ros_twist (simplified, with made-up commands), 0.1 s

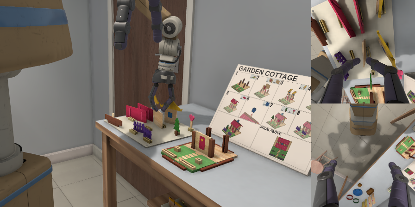R 347 11 385, 0 0 -100, 0 100 0, 126, tips 0 -74 146, 0 74 147. L 174 621 77, -9 -8 -99, 72 68 -12, 12, tips 0 15 146, 0 -14 147. Base. Camera 536 -445 417, -32 91 -28, 94 34 3

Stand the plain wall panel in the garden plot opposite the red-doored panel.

right_twist: {linear: {x: 0.000, y: 0.000, z: 0.000}, angular: {x: 0.00, y: 0.00, z: 0.00}}
right_gripper: {position: 0.126}
right_thumb: {thumb_x: 0.000, thumb_y: 0.000, thumb_z: 0.000}
right_index: {index_x: 0.000, index_y: 0.000, index_z: 0.000}
left_twist: {linear: {x: 0.001, y: -0.001, z: -0.060}, angular: {x: 0.00, y: 0.00, z: 0.00}}
left_gripper: {position: 0.013}
left_thumb: {thumb_x: 0.000, thumb_y: 0.000, thumb_z: 0.000}
left_index: {index_x: 0.000, index_y: 0.000, index_z: 0.000}
cmd_vel: {linear: {x: 0.000, y: 0.000}, angular: {z: 0.00}}
